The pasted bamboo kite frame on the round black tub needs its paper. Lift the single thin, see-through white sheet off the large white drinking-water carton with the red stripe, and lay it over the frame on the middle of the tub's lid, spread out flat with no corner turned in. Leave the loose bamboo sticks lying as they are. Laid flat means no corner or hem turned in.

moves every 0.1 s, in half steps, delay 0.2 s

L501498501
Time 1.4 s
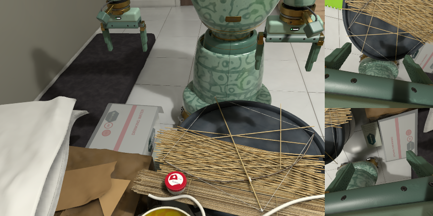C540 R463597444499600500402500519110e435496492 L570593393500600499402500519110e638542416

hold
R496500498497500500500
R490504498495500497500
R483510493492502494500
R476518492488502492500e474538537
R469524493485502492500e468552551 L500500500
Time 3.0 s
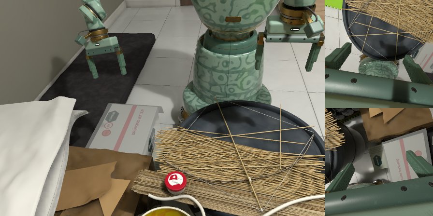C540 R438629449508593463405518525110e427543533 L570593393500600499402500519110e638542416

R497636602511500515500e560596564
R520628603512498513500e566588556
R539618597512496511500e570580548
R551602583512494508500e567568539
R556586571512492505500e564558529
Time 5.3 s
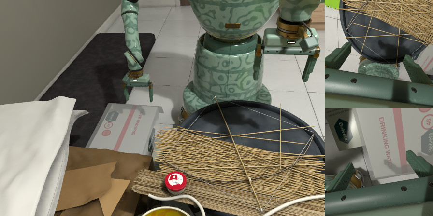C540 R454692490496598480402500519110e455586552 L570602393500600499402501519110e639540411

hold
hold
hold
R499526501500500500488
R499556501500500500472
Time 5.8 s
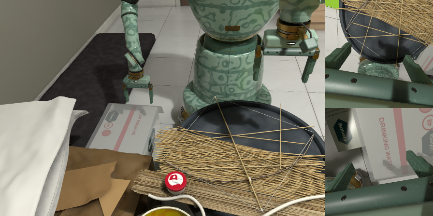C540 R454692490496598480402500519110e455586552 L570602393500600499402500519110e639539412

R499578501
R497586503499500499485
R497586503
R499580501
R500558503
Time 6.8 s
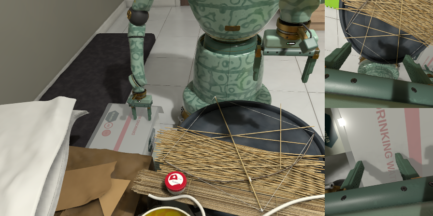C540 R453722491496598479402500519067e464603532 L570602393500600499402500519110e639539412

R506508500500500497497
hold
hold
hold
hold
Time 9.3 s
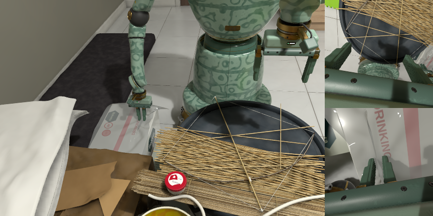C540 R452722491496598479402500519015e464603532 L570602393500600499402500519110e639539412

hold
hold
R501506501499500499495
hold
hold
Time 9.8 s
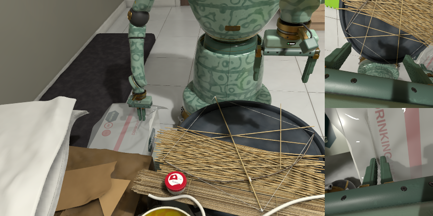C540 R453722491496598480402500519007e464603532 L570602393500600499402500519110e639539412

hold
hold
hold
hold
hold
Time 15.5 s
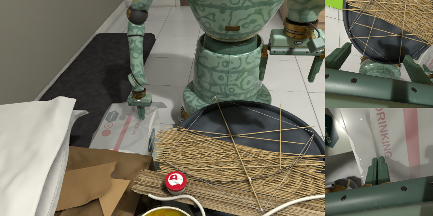C540 R453716490497598480402501519002e461599539 L578602393500600499402500519110e649539415

R497414476500498500500 L604498496
R497414467 L604498496
R496414460500496500500 L602498497
R497414452 L602498497
R499414445500496500500 L602498497
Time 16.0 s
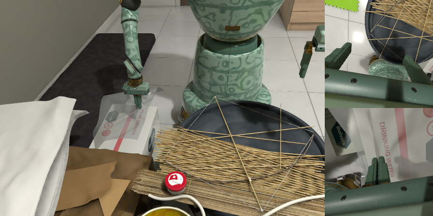C540 R452694484497598480402500518002e453588547 L605601392500600499402500519110e670539428

R497414443500496500500 L604498496
R496412442500496500500 L604498496
R497414440500494500500 L602498497499500499500
R497414440 L596498497
R496414442499496499500 L578498497
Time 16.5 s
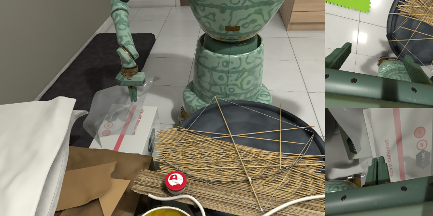C540 R451671469497598480401500514002e442580541 L633601391500600500402500519110e685540444

R496414442499494499500 L557498497
R496416442 L528498499
R497420446500496500500e477482459
R498436456500496500500
R499454469 L500498500
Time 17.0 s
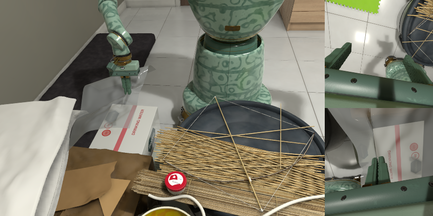C540 R451650455498598479401500511002e435573533 L648600390500600499402500519110e689539450

R499474484
hold
R500500500
hold
hold
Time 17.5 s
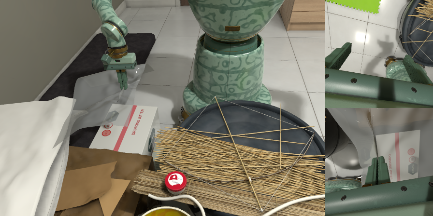C540 R450640448498598479400500509002e432570528 L648600390500600499402500519110e689540450

hold
hold
hold
hold
hold
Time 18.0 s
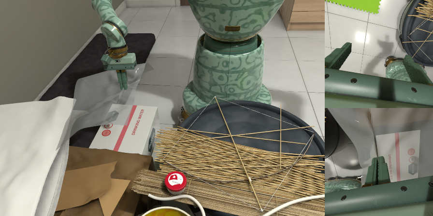C540 R450640448498598479400500509002e432570528 L648600390500600499402500519110e689540450

hold
hold
hold
hold
R509476484500496500500
R519450467500492500500
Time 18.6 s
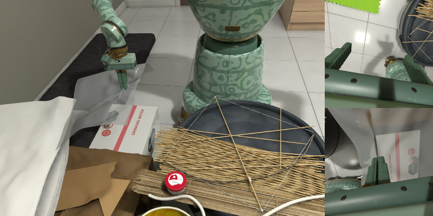C540 R450640448498598479400500509002e432570528 L648600390500600499402500519110e689540450

R527428452500488500500
R530418444500486500500
R534414440500486500500
R539414438500486500500
R549422437500486500500
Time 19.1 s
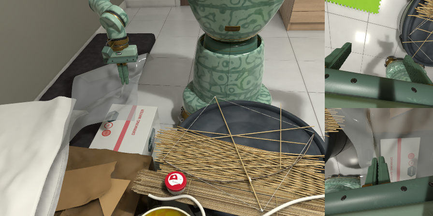C540 R456624437500598479400500500002e430571514 L648600390500600499402501519110e689540450

R561432437500486500500
R574444439500486500500
R584456441499488499500e539514397
R592470444499488499500e546516402
R598480450499488499500e552512405
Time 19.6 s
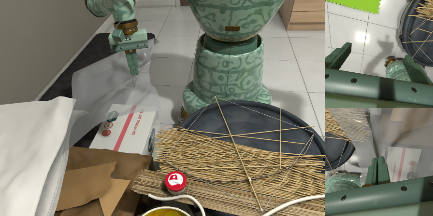C540 R472606420502598480401500487002e436574488 L648600390500600499402501519110e689540450

R602492454500490500500e557510414
R604498457500492500500e565510420
R603502459497492500500e569510427
R603504459497492500500e574512433
R604504460499492499500e580510439
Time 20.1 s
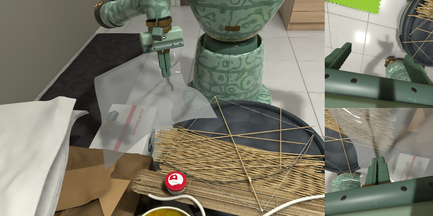C540 R499603407504598480402500478002e452577464 L648600390500600499402501519110e689539450

R604506460499492499500e584508444
R603508462499492499500e588508451
R601512466499492499500e590510462
R598524477499494499500
R594538491499494499500
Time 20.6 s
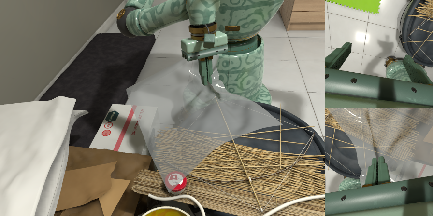C540 R527605396506598481404500471002e475579449 L648601390500600499402500519110e689539450

R582552504
R571560517499498499500
R559566527
R552570534
R546570534
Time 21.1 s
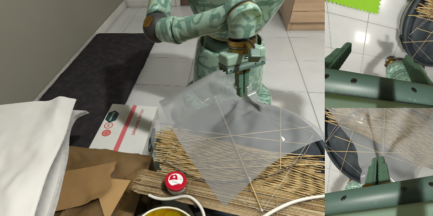C540 R549617396506598481406500467002e492585450 L648600390500600499402500519110e689539450

R544566533
R541564530
R538562528
R534560526
R533558527
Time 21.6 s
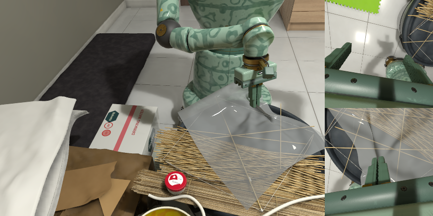C540 R561636404507598480406500467002e500593456 L648600390500600499402500519110e689539450

R530558527
R529554523
R526552520
R520548517
R512538511
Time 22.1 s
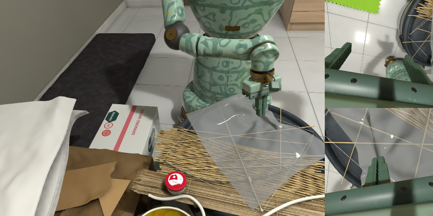C540 R570652410506598481406500467002e506598461 L648600390500600499402500519110e689539450

R504528504
R501522501
R500518500
R499510501
hold
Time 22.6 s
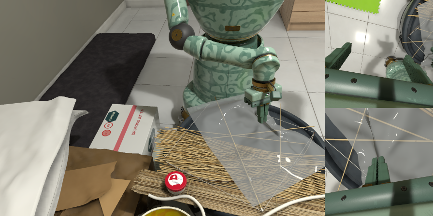C540 R572661412507598481406500467002e509599463 L648600390500600499402500519110e689539450

hold
hold
hold
hold
hold
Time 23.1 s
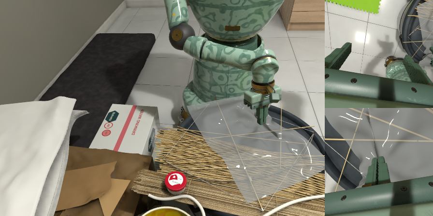C540 R572662412507598480406500467002e509599463 L648600390500600499402500519110e689539450

hold
hold
R500500500500500500510
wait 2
R500500500
R500500500500500500514
hold
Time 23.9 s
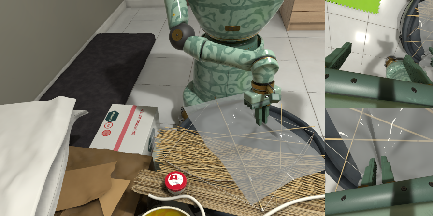C540 R572662412507598480406500467012e509599463 L648600390500600499402500519110e689539450

R501500501500500500514
hold
R499500501500500500514
hold
R500500500500500500512
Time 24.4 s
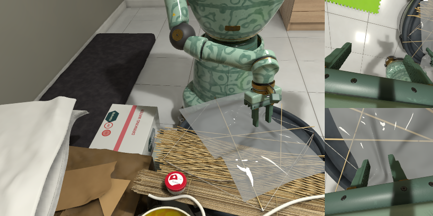C540 R572662412507598481406500467052e509599463 L648600390500600499402500519110e689539450

hold
R500500500499500499509
hold
R499498501
R500478503
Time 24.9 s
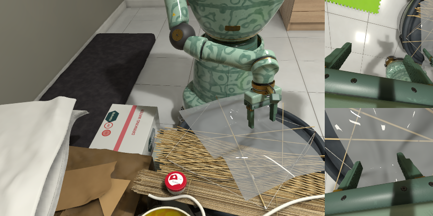C540 R572662412507598480406500467074e508599463 L648600390500600499402500519110e689539450

R499450501
R490430501
R478422506501500501503
R451430514e449500497
R425446522500500500503
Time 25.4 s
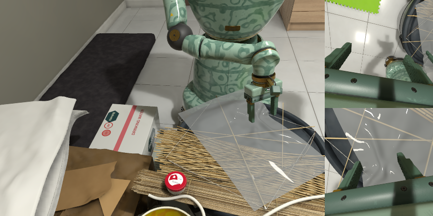C540 R570651412508598480406501467075e505599462 L648600390500600499402500519110e689539450

R408462526
R402468529
R401470530
R399470529501500501505
R398472530
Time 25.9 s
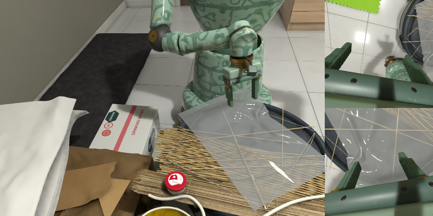C540 R549638419508598479406501467080e482600467 L648600390500600499402500519110e689540450

R398472530501500501503
R402472529
R404472527
R419476524
R438482518
